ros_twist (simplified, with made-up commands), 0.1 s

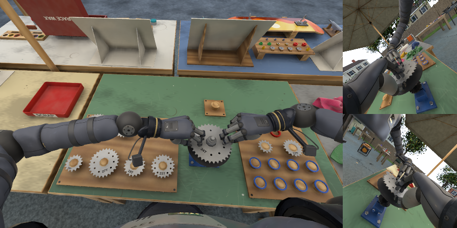R 330 -212 146, 0 57 -82, -2 82 57, 15, tips 15 32 124, 24 61 125, 6 63 124, -10 43 56, -22 42 51. L 331 -101 147, -2 -57 -82, 6 82 -57, 15, tips 15 -30 124, 23 -59 125, 6 -60 124, -10 -43 56, -22 -42 51. Base. Head -5 55. Camera 122 -6 621, 57 -5 -82, -8 -100 0

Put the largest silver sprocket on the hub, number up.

right_twist: {linear: {x: 0.001, y: -0.001, z: -0.006}, angular: {x: 0.00, y: 0.00, z: 0.00}}
right_gripper: {position: 0.000}
right_thumb: {thumb_x: 0.004, thumb_y: -0.022, thumb_z: 0.001}
right_index: {index_x: 0.000, index_y: 0.000, index_z: 0.000}
right_middle: {middle_x: 0.004, middle_y: 0.018, middle_z: 0.005}
right_ring: {ring_x: 0.000, ring_y: 0.000, ring_z: 0.000}
right_little: {little_x: 0.000, little_y: 0.000, little_z: 0.000}
left_twist: {linear: {x: -0.001, y: 0.006, z: -0.008}, angular: {x: 0.00, y: 0.00, z: 0.00}}
left_gripper: {position: 0.000}
left_thumb: {thumb_x: -0.011, thumb_y: 0.023, thumb_z: 0.006}
left_index: {index_x: 0.001, index_y: -0.009, index_z: -0.005}
left_middle: {middle_x: 0.000, middle_y: 0.000, middle_z: 0.000}
left_ring: {ring_x: 0.000, ring_y: 0.000, ring_z: 0.000}
left_little: {little_x: 0.000, little_y: 0.000, little_z: 0.000}
cmd_vel: {linear: {x: 0.000, y: 0.000}, angular: {z: 0.00}}
head: {pan: 0.00, tilt: 0.00}
